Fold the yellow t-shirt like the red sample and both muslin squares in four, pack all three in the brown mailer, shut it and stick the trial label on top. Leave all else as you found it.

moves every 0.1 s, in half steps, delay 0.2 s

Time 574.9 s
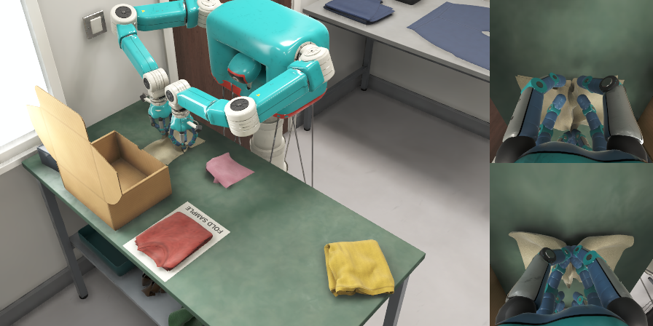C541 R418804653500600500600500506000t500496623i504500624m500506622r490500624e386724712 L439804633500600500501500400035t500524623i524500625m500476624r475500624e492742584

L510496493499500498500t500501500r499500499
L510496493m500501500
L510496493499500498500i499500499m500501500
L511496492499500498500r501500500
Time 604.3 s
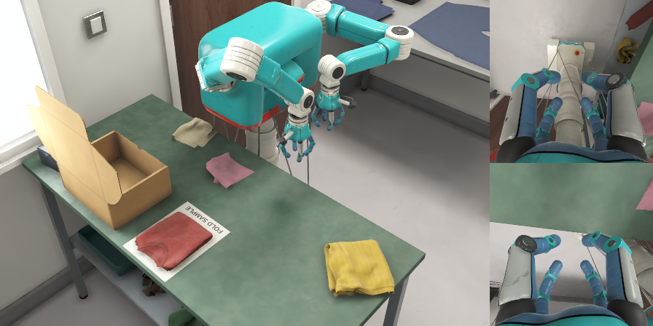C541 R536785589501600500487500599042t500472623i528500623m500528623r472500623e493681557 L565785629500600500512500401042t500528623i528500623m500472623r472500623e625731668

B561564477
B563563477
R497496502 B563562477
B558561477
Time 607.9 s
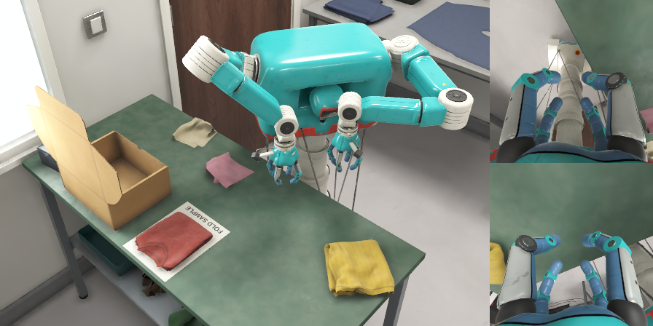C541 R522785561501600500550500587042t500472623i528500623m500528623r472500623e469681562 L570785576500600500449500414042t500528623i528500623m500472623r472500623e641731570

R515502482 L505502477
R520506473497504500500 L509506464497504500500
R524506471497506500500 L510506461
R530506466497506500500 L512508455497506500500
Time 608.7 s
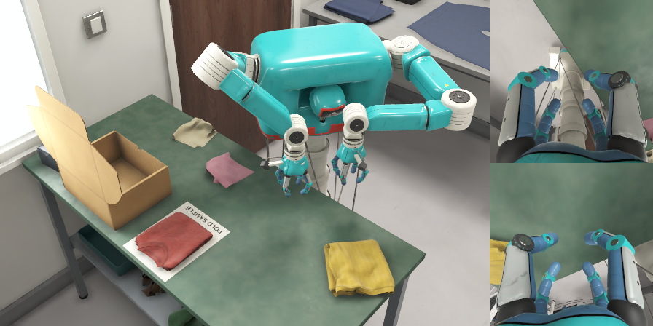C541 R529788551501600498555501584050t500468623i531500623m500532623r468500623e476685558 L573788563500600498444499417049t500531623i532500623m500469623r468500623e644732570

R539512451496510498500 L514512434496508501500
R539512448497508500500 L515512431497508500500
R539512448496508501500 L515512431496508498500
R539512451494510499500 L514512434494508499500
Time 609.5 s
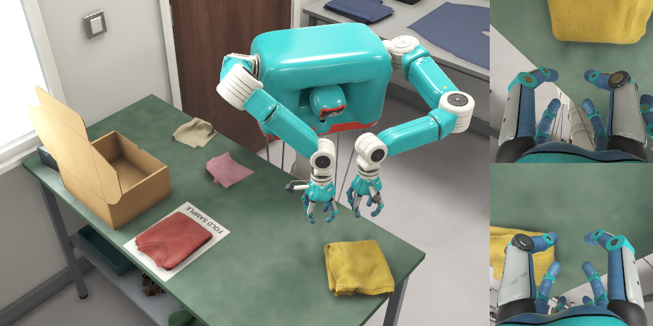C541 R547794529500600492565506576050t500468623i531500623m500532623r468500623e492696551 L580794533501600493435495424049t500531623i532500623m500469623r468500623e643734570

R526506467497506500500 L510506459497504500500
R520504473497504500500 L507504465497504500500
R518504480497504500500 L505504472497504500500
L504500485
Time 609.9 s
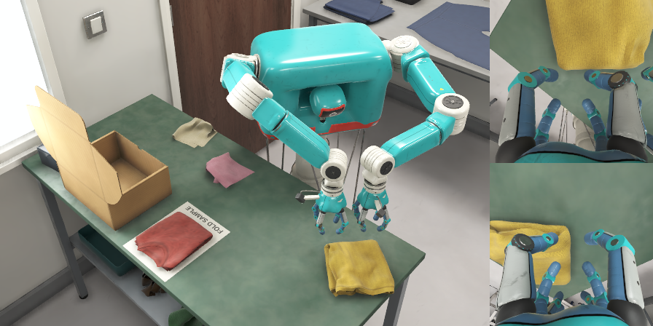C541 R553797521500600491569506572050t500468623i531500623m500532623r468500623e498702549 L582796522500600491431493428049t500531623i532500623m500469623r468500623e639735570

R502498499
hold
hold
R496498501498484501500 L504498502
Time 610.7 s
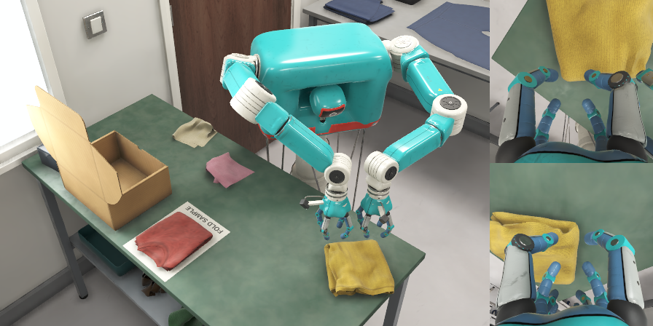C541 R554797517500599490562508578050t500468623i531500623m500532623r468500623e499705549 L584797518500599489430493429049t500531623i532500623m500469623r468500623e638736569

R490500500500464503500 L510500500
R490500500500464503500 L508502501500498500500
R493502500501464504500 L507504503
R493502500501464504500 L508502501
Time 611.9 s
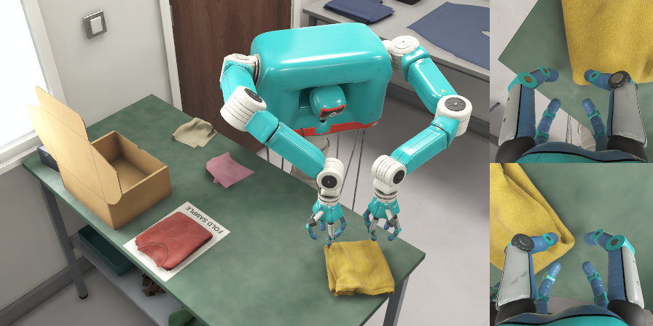C541 R549801516500599490483510598050t500468623i531500623m500532623r468500623e492709547 L589801517500599490431493428049t500531623i532500623m500469623r468500623e642737570

R498504501498466504500 L501504502
R501506502501464504500 L501506502
R500508503501466504500 L500508503
R498508501500466503500 L498508501
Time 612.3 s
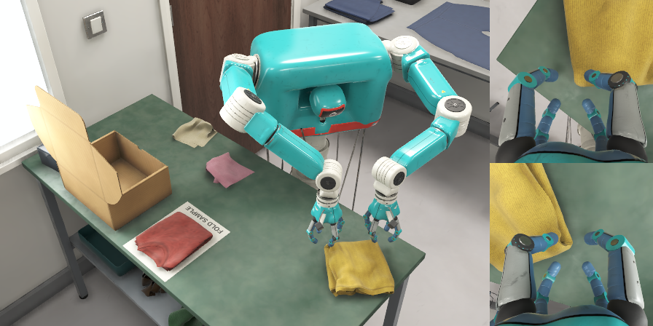C541 R549802516500599489457511590050t500468623i531500623m500532623r468500623e492710547 L590802517500599490431493428049t500531623i532500623m500469623r468500623e642738571

R501508502500466503500 L498508501
R501512502500470503500 L500510503
R498512501500478503500 L501512502
R498514501 L501514502
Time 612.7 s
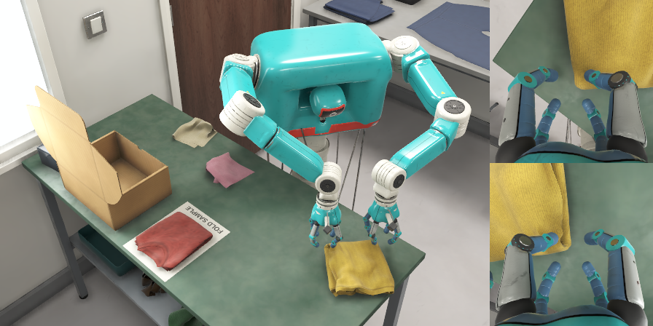C541 R549805516501599489435509575050t500468623i531500623m500532623r468500623e492713546 L589805517500599490431493428049t500531623i532500623m500469623r468500623e642740571

R500516503500496500500 L498516501
R500516503 L498516501
R500516500 L500516503
L500510503
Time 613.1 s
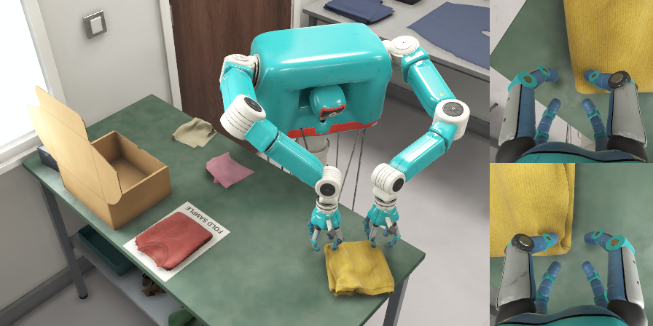C541 R549808516501599489427508568050t500468623i531500623m500532623r468500623e492716545 L590808517500599490431493428049t500531623i532500623m500469623r468500623e642742571

hold
hold
R500498503
hold
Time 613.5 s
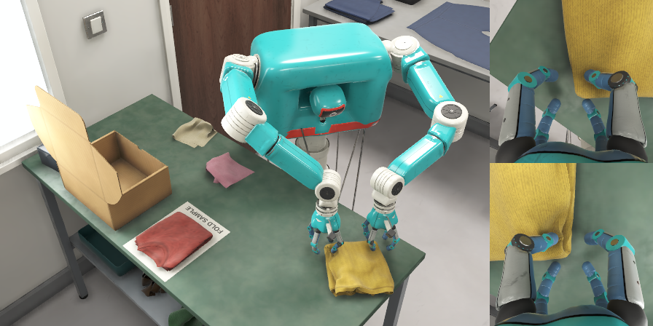C541 R549811516501599489427508568050t500468623i531500623m500532623r468500623e493717545 L589811517500599490431493428049t500531623i532500623m500469623r468500623e641743571

hold
R498500501 L501498502
R498502501 L500502500
R500502500 L500504500
R501504502 L498504501
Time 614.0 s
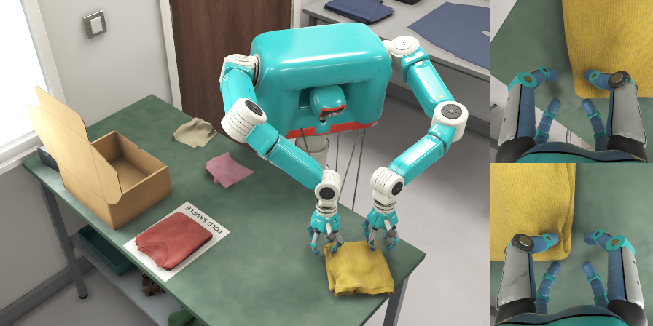C541 R549811516501599489427508568050t500468623i531500623m500532623r468500623e493718545 L590811517500599490431493428049t500531623i532500623m500469623r468500623e641743571

R501504502 L501504502
R500502500 L501504502
R498500501 L500504500
R500500503 L498504501
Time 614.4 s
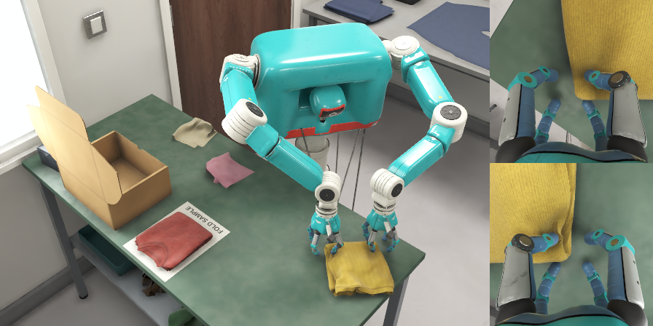C541 R549812516501599489427508568050t500468623i531500623m500532623r468500623e493719545 L590813517500599490431493428049t500531623i532500623m500469623r468500623e641744571

R498502501 Lt500501500
R500502500 L501502502
Rt500500501
Lt500501501
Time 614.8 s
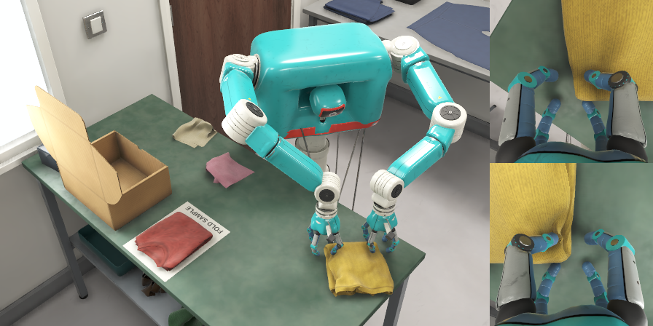C541 R549813516501599489427508568050t500469623i531500623m500532623r468500623e493719545 L589813517500599489431492428049t500531623i532500623m500469623r468500623e641744571

Rt500499501
hold
hold
hold
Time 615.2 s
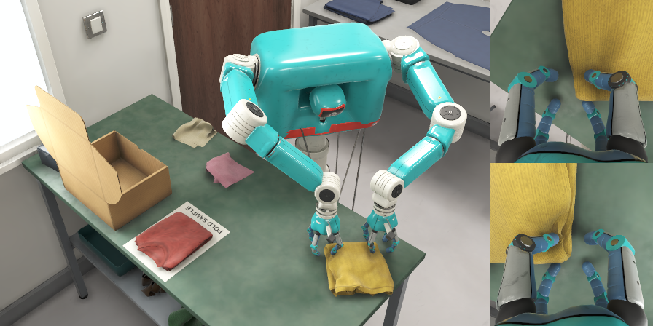C541 R549813516501599489427508568049t500469623i531500623m500532623r468500623e493719545 L590813517500599489431492428049t500531623i532500623m500469623r468500623e641744571

Rt500504500i495500500m500495500r505500500 L498502501t500496500i495500500m500504500r504500500
R501500502t500505500m500494500 Lt500495500i494500500m500505500r505500500
Rt500505500i494500500r505500500 L497502502t500495500m500505500r505500500
R502500503t500505500i494500500m500494500r506500500 L497502502t500495500i494500500m500505500r505500500
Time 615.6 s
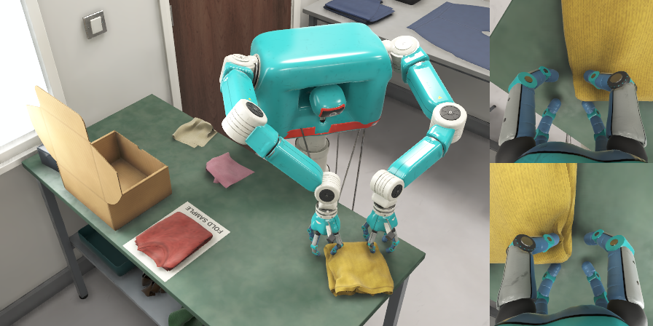C541 R549813516501599489427509568046t500470623i530500623m500530623r470500623e493719545 L589813517500599489431492428046t500530623i530500623m500470623r469500623e641744571

R504502502502500503500t500505500i494500500m500494500r505500500 L495502503t500495500i494500500m500505500r505500500
R504502502t500506500i494500500m500494500r506500500 L495502503t500495500i494500500m500505500r505500500
R503502505503500500500t500506500i494500500m500494500r506500500 L495502503t500495500i494500500m500505500r506500500
R503502505t500506500i494500500m500494500r506500500 Lt500494500i494500500m500505500r506500500
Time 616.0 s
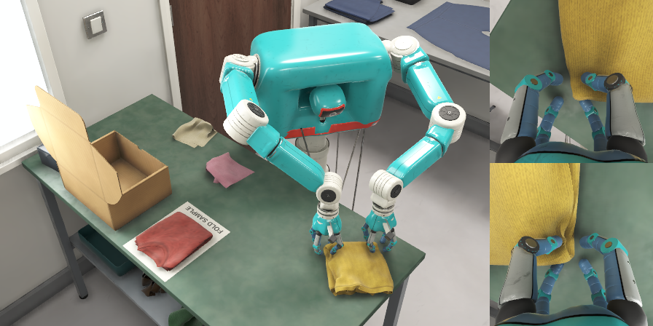C541 R550813515500599489427508568035t500475623i523500623m500523624r476500623e494719545 L589813517500599489431492428037t500526623i523500624m500476623r475500623e640744571

R502502503t500506500i494500500m500494500r506500500 L495504503t500494500i494500500m500505500r506500500
R503502505t500506499i494500499m500494499r507500499 L493502505504500499500t500499500i494500500m500505500r506500500
R503502505t500501499i494500499m500494499r507500499 Li494500499m500505499r507500499
R504502502504500502500i494500500m500494500r507500499 L495504503i494500499m500505500r507500499
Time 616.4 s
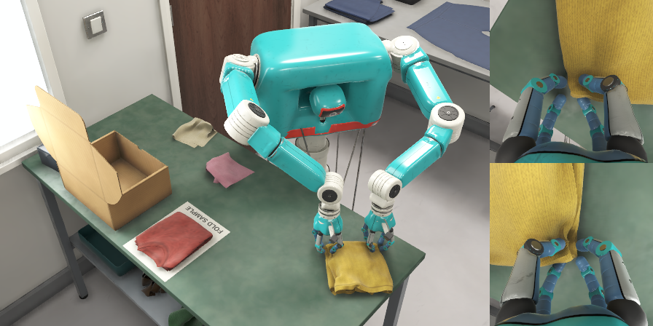C541 R551813516501599489427508568023t500480624i517500624m500517624r480500624e494720545 L588813517500599489432492428027t500522624i517500624m500481623r479500624e639744571

R505502504i495500500m500495500r507500499 L495502503i494500500m500505500r507500499
R505502504i495500500m500495500r507500499 L494502502i495500500m500505500r507500499
R504500502t500499501i494500500m500494500r508500499 L494502502i495500500m500505500r506500500
R504502502i495500500m500494500r508500499 L494502502502502499500i494500500m500505500r506500500
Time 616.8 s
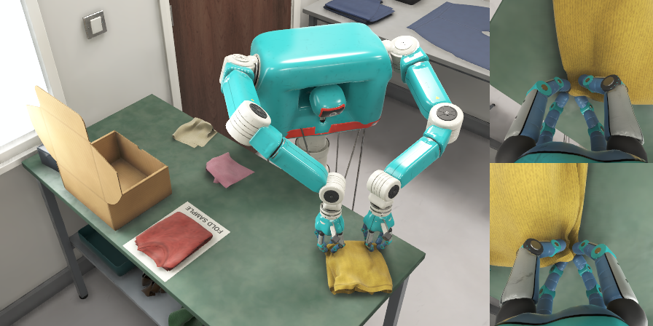C541 R552813516500600491427506568017t500481623i511500623m500512624r485500624e495720545 L587813517500600490432493427022t500522623i511500624m500486623r485500624e638744571

R504502502i494500499m500493499r508500498 L494502502t500501500i493500499m500505500r506500499
Ri492500501m500490500r509500498 L495502503i492500501m500506500r508500499
R501502502i491500501m500490500r504500498 Li491500500m500506499r508500498
Rt500501500i490500499m500493498r505500498 Li490500499m500508501r508500499
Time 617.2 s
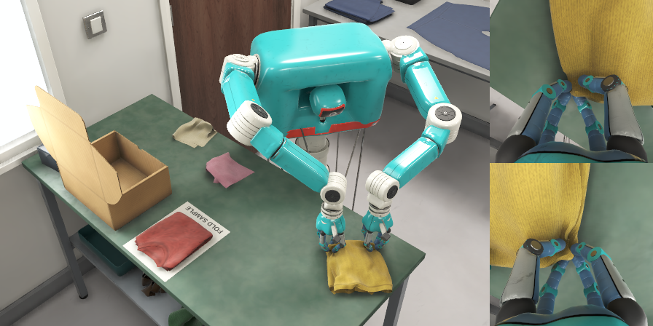C541 R553813516500600491427506568016t500480623i508500625m500509625r488500625e496720545 L586813517500600491431493428017t500521623i508500625m500491624r489500624e637744570

R501502502t500514494i476500483m500473483r523500486 Lm500509500r509500500
Rt500526485i461500463m500457463r537500469 Li494500497m500510499r506500497
Rt500532477i454500445m500449445r544500453 Lt500487495i473500484m500522483r524500484
Rt500527479i452500447m500450447r542500455 Lt500475487i456500465m500537464r538500465
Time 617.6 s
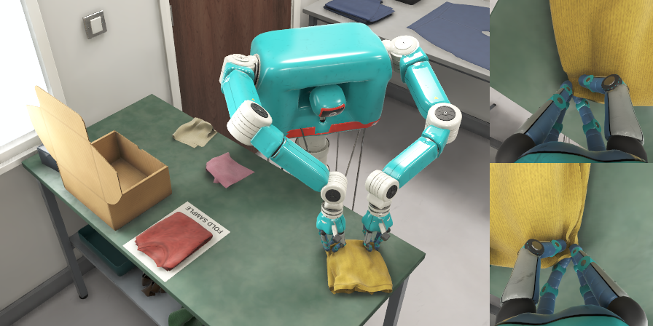C541 R553812516500600491427506568010t500484622i506500627m500508627r491500624e496720545 L586813517500600491431493428014t500522623i506500628m500494627r491500627e637744570

R500500500i454500449m500455451r540500457 Lt500469478i448500444m500544445r544500449
Lt500473480m500546449r543500451
Lm500546451r543500452
Rm500455450 Lt500475482
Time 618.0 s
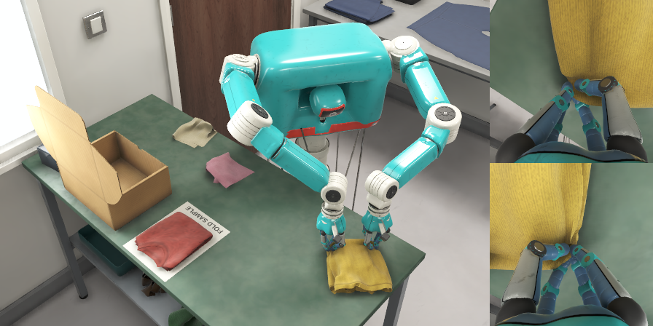C541 R553813516500600491427506568001t500487620i505500626m500502625r494500623e496720545 L586813517500600491431494428005t500515620i504500627m500496625r494500624e637744570

Rt500525481i453500448
R498500501 Lm500546450
hold
Lm500546449
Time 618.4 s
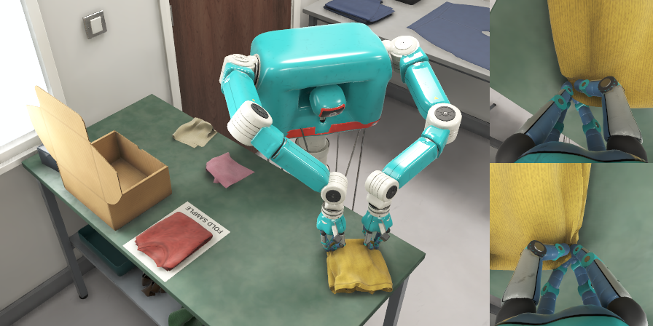C541 R553813516500600491427506568001t500488620i506500627m500502626r494500623e496720545 L586813517500600491431494428004t500514620i505500627m500496626r494500624e637744570

hold
hold
hold
hold
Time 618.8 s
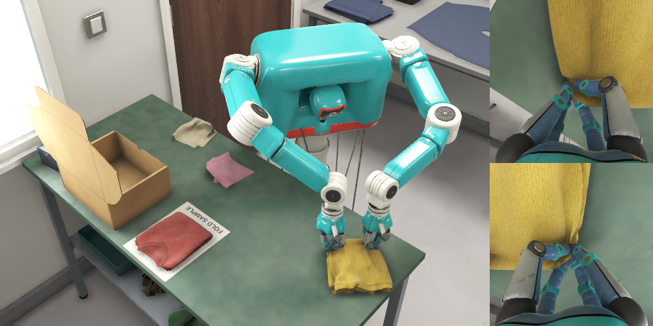C541 R553813516500600491427506568001t500488620i506500627m500502626r494500623e496720545 L586813517500600491431494428004t500514620i505500627m500497626r494500624e637744570

hold
hold
hold
hold
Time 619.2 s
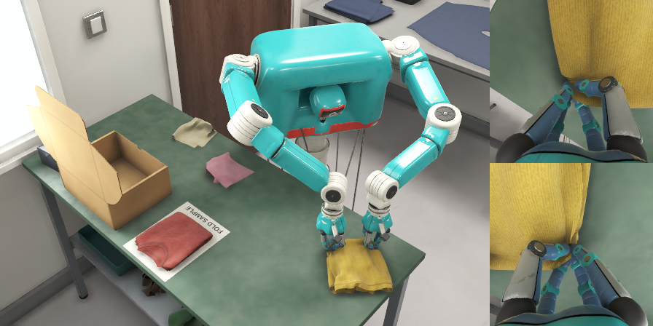C541 R553813516500600491427506568001t500488620i506500627m500502626r494500623e496720545 L586813517500600491431494428004t500514620i505500627m500497626r494500624e637744570

hold
hold
hold
hold
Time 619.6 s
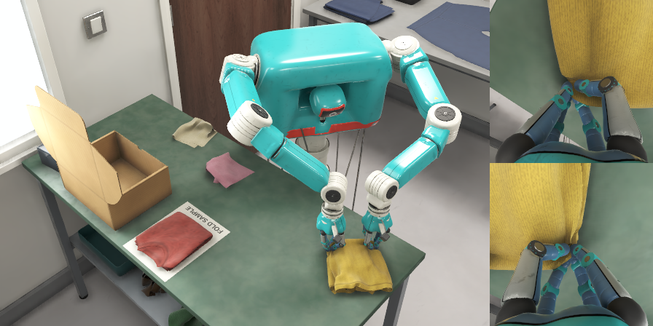C541 R553813516500600491427506568001t500488620i506500627m500502626r494500623e496720545 L586813517500600491431494428004t500514620i505500627m500497626r494500624e637744570

hold
hold
hold
hold
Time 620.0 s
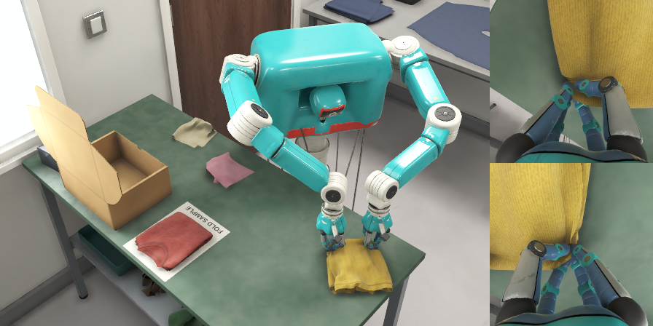C541 R553813516500600491427506568001t500488620i506500627m500502626r494500623e496720545 L586813517500600491431494428004t500514620i505500627m500497626r494500624e637744570

hold
hold
hold
hold
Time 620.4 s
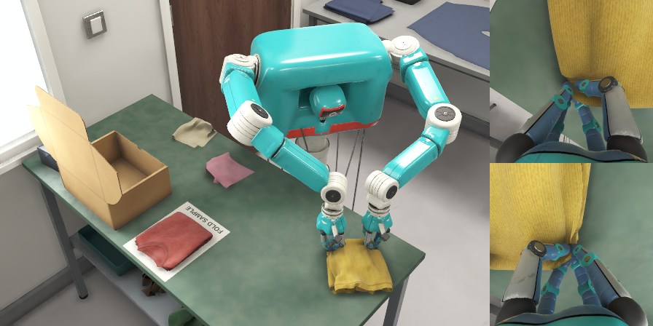C541 R553813516500600491427506568001t500488620i506500627m500502626r494500623e496720545 L586813517500600491431494428004t500514620i505500627m500497626r494500624e637744570

hold
hold
hold
hold
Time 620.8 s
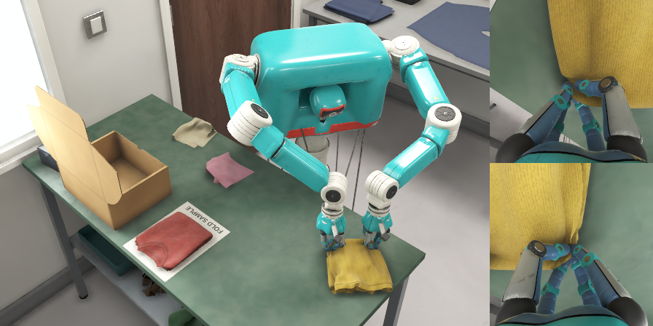C541 R553813516500600491427506568001t500488620i506500627m500502626r494500623e496720545 L586813517500600491431494428004t500514620i505500627m500497626r494500624e637744570

hold
hold
hold
hold
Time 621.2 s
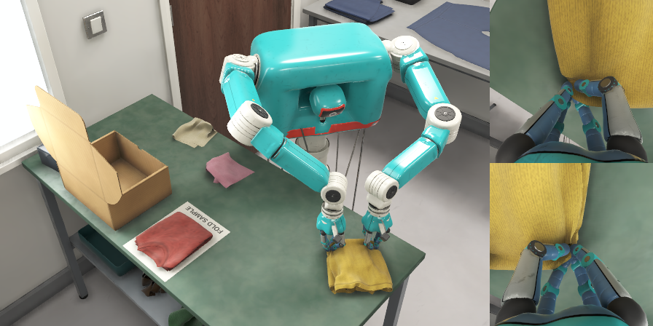C541 R553813516500600491427506568001t500488620i506500627m500502626r494500623e496720545 L586813517500600491431494428004t500514620i505500627m500497626r494500624e637744570

hold
hold
hold
hold
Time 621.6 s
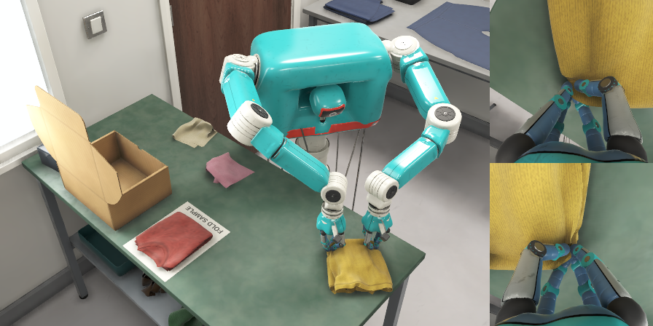C541 R553813516500600491427506568001t500488620i506500627m500502626r494500623e496720545 L586813517500600491431494428004t500514620i505500627m500497626r494500624e637744570

hold
hold
hold
hold
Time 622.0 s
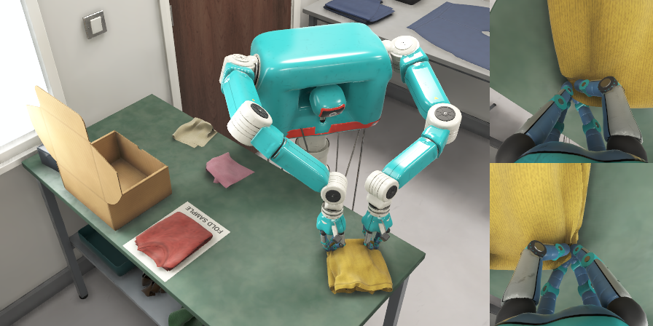C541 R553813516500600491427506568001t500488620i506500627m500502626r494500623e496720545 L586813517500600491431494428004t500514620i505500627m500497626r494500624e637744570

hold
hold
hold
hold
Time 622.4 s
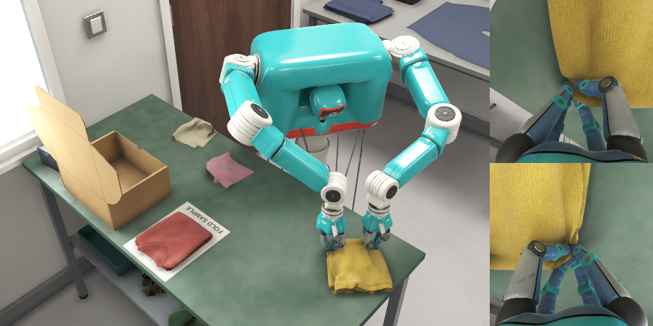C541 R553813516500600491427506568001t500488620i506500627m500502626r494500623e496720545 L586813517500600491431494428004t500514620i505500627m500497626r494500624e637744570

hold
hold
hold
hold
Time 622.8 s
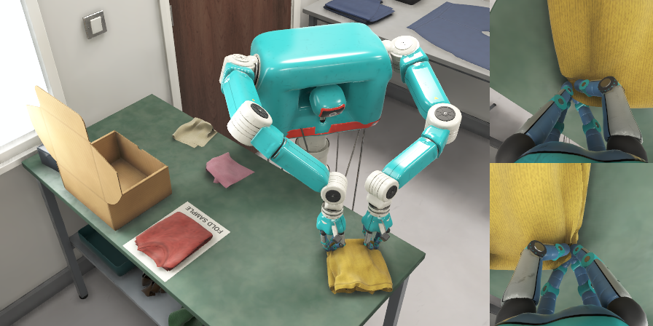C541 R553813516500600491427506568001t500488620i506500627m500502626r494500623e496720545 L586813517500600491431494428004t500514620i505500627m500497626r494500624e637744570

hold
hold
hold
hold
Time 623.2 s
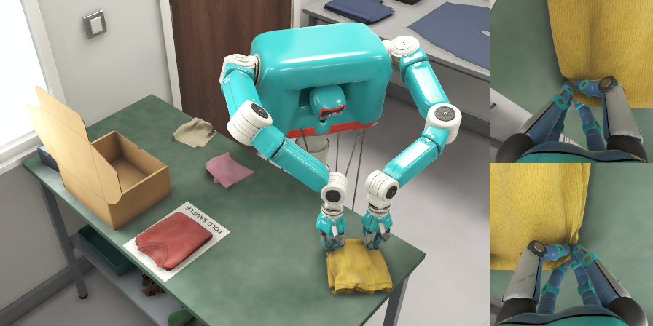C541 R553813516500600491427506568001t500488620i506500627m500502626r494500623e496720545 L586813517500600491431494428004t500514620i505500627m500497626r494500624e637744570

hold
hold
hold
hold
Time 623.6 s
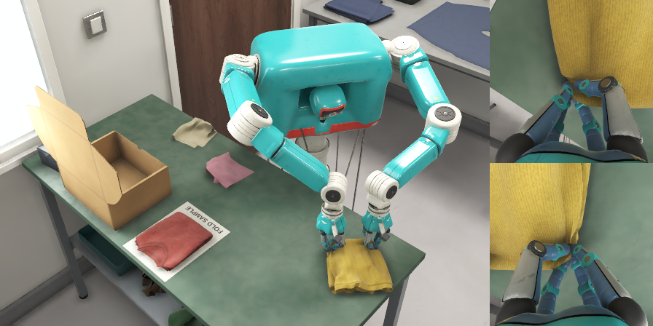C541 R553813516500600491427506568001t500488620i506500627m500502626r494500623e496720545 L586813517500600491431494428004t500514620i505500627m500497626r494500624e637744570

R500494500 L498494501
R499486498 L500486500
R500480497500502500500 L500478497
R500474497 L500474497
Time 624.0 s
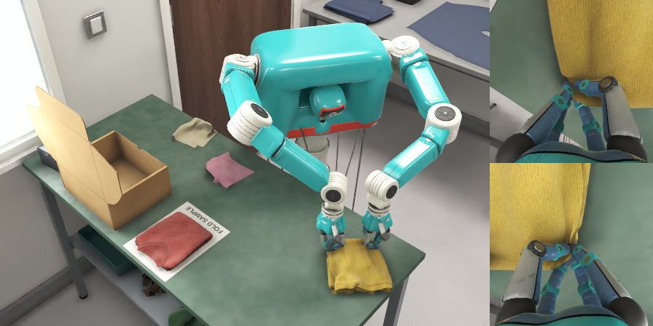C541 R553812516500600491427506568001t500488620i506500627m500502626r494500623e496720545 L586813517500600491431494428004t500514620i505500627m500497626r494500624e637744570

R499470496 L499470498
R499470496 L499468498
R500470497 L499468496
R500468497 L499468496501500502500
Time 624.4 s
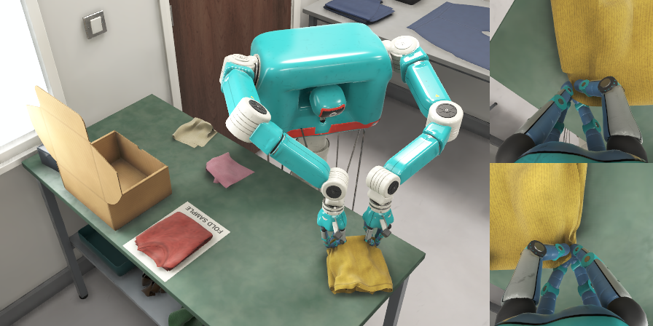C541 R553807515500600491428506569001t500488620i506500627m500502626r494500623e495718545 L586807516500600491431494428004t500514620i505500627m500497626r494500624e637742570

R499470498 L500470497
R499474498 L500472497
R500478497 L500476497
R500482497 L500482500
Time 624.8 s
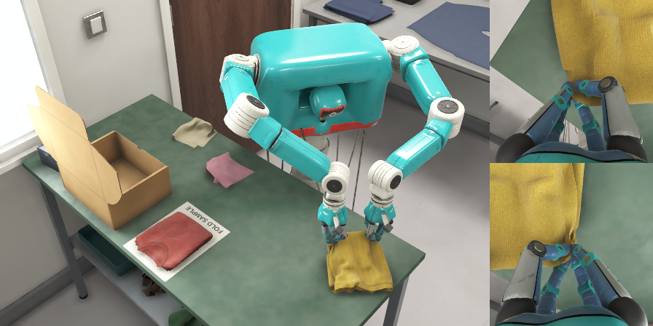C541 R553801514500600491428506569001t500488620i506500627m500502626r494500623e494714546 L586801515500600492431494428004t500514620i505500627m500497626r494500624e637738569

L500490500
hold
R500498503502500499500
L500496503
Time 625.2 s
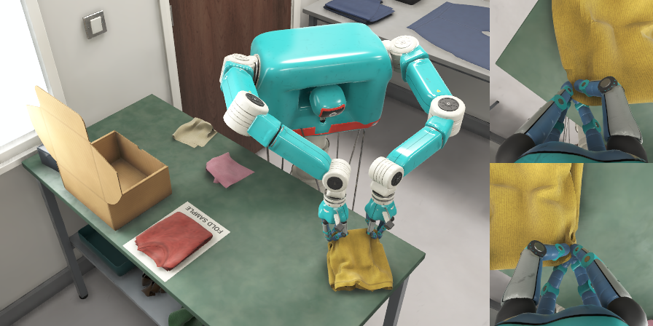C541 R553798513500600491428506569001t500488620i506500627m500502626r494500623e494713546 L586799514500600492431494428004t500514620i505500627m500497626r494500624e637737569

R498496501500500500500
hold
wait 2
R500486500 L500486500
R500474500 L500472497
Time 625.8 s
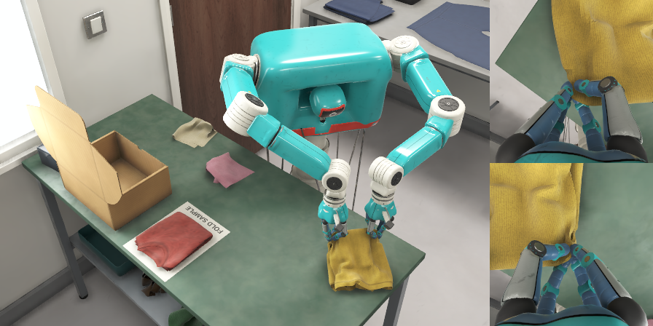C541 R553798513500600492428505569001t500488620i506500627m500502626r494500623e494713546 L586798514500600492431494428004t500514620i505500627m500497626r494500624e637737569

R499464498 L500462497502498499500
R499460498 L500456497
R500454497 L499452498
R500452500 L500448500
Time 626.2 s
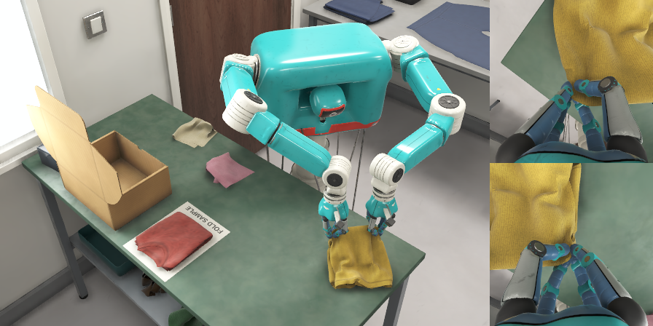C541 R553794513500600492428505569001t500488620i506500627m500502626r494500623e493711547 L586794514500600492432494427004t500514620i505500627m500497626r494500624e636734569

R500450500500498500500 L500446500
R500446500 L498446501
R500448503502498499500 L501448504502498499500
R500448507502496499500 L501448509502496499500
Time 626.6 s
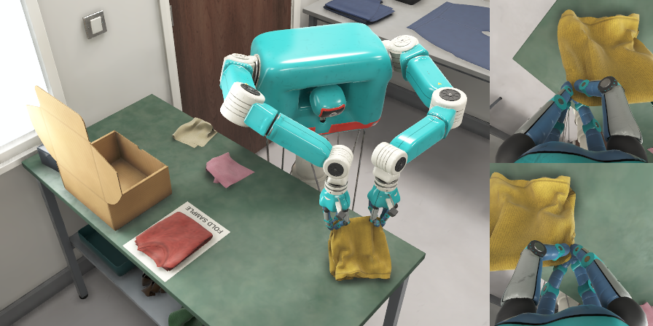C541 R553784512500600492427506568001t500488620i506500627m500502626r494500623e492706548 L586783513500600493432495427004t500514620i505500627m500497626r494500624e636728569

R502448513501494502500 L502448516500494500500
R502450520501494502500 L501450526500492500500
R504452529500494500500 L503452535503492500500
R504454534500494500500 L502454540501494502500
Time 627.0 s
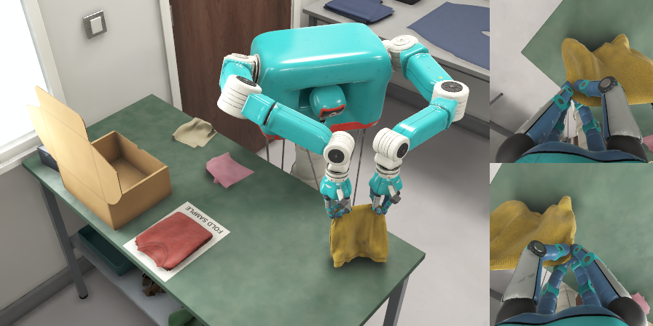C541 R553773513500600493425505566001t500488620i506500627m500502626r494500623e490701549 L586773515501600493434495425004t500514620i505500627m500497626r494500624e637722569

R503458539500494500500e495466513 L503458547500494500500
R507462544500492500500 L504462551502494499500
R505464545503494500500 L505466553502494499500r542500453
R504470544503496500500 L504470551501494502500
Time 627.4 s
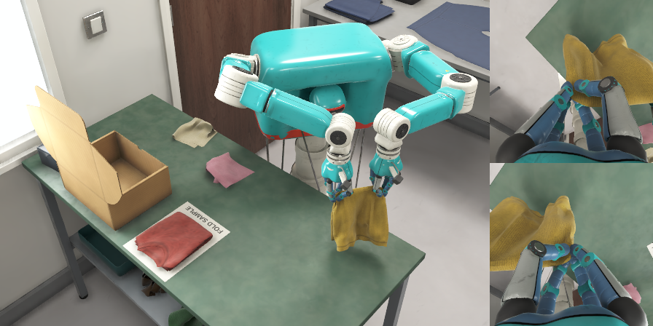C541 R554764520501600493422505563001t500488620i506500627m500502626r494500623e488694552 L587763523501600494438496422004t500514620i505500627m500497626r494500624e643717571

R504474541500494500500 L503474549501496502500
R506478540 L503480547500496500500
R503480535500496500500 L502482540500496500500
R502484528 L503486532
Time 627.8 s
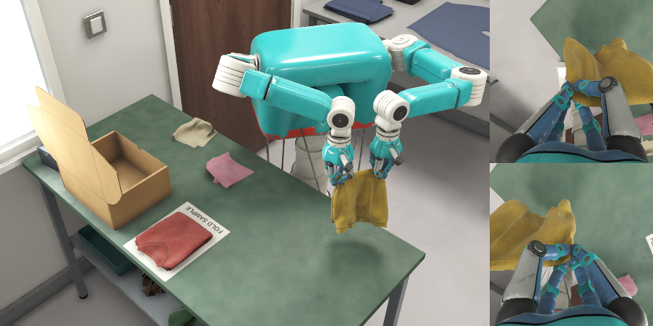C541 R555758530501600494420504559001t500488620i506500627m500502626r494500623e487689555 L588757534501600495441496420004t500514620i505500627m500497626r494500624e648714573

R502490516 L501492519502498499500
hold
hold
hold
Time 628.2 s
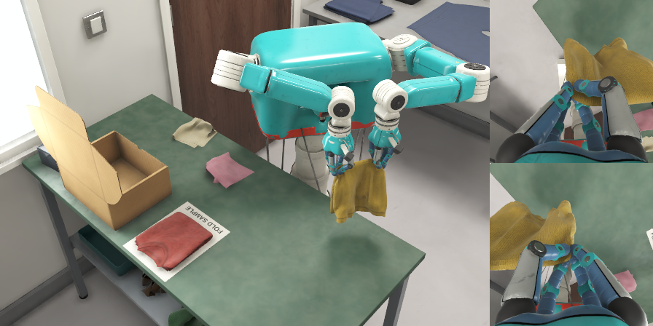C541 R556755535501600494419504558001t500488620i506500627m500502626r494500623e486686556 L588755541501600495442496418004t500514620i505500627m500497626r494500624e651712574

hold
hold
hold
hold
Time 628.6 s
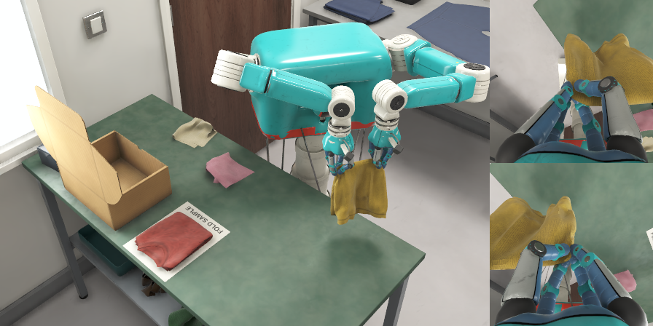C541 R556755535501600494419504558001t500488620i506500627m500502626r494500623e486686556 L588755541502600495443497418004t500514620i505500627m500497626r494500624e651712574

hold
hold
hold
hold
